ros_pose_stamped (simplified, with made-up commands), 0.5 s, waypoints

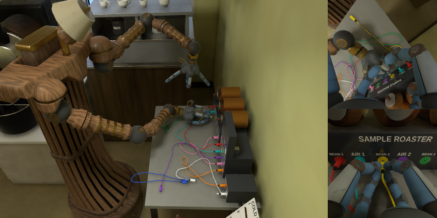R 742 400 56, 94 25 -24, 2 -73 -68, 8, tips 0 -15 178, 16 1 178, 0 13 178, -12 0 178. L 574 473 256, -13 -4 -99, -31 95 0, 23, tips 0 21 163, 146 0 158, 0 -21 163, -146 0 157. Base. Camera 950 -1029 1328, -27 72 -64, 95 31 -5
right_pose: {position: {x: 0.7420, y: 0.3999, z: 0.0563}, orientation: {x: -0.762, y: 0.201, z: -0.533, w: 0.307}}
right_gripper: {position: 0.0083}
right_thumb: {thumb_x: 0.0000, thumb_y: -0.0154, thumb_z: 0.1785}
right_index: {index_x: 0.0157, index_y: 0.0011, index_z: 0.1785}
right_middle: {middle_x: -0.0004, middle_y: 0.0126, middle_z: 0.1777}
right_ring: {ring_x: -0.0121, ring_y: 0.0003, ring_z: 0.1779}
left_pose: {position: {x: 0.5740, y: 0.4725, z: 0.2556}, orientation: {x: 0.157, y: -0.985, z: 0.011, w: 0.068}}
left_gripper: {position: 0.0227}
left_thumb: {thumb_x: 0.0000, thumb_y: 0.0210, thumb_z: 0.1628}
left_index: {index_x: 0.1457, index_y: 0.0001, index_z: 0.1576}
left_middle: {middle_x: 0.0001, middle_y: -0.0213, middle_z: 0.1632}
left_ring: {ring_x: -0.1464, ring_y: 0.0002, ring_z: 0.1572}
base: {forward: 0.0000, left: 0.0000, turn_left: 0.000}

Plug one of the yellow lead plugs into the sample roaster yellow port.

right_pose: {position: {x: 0.7553, y: 0.4043, z: 0.0463}, orientation: {x: -0.762, y: 0.200, z: -0.534, w: 0.307}}
right_gripper: {position: 0.0000}
right_thumb: {thumb_x: 0.0000, thumb_y: -0.0074, thumb_z: 0.1745}
right_index: {index_x: 0.0027, index_y: 0.0001, index_z: 0.1715}
right_middle: {middle_x: -0.0004, middle_y: 0.0016, middle_z: 0.1717}
right_ring: {ring_x: -0.0011, ring_y: 0.0003, ring_z: 0.1719}
left_pose: {position: {x: 0.5749, y: 0.4722, z: 0.2560}, orientation: {x: 0.157, y: -0.985, z: 0.011, w: 0.068}}
left_gripper: {position: 0.0233}
left_thumb: {thumb_x: 0.0000, thumb_y: 0.0210, thumb_z: 0.1632}
left_index: {index_x: 0.1451, index_y: 0.0001, index_z: 0.1583}
left_middle: {middle_x: 0.0002, middle_y: -0.0214, middle_z: 0.1632}
left_ring: {ring_x: -0.1468, ring_y: 0.0000, ring_z: 0.1567}
base: {forward: -0.0003, left: -0.0001, turn_left: 0.000}
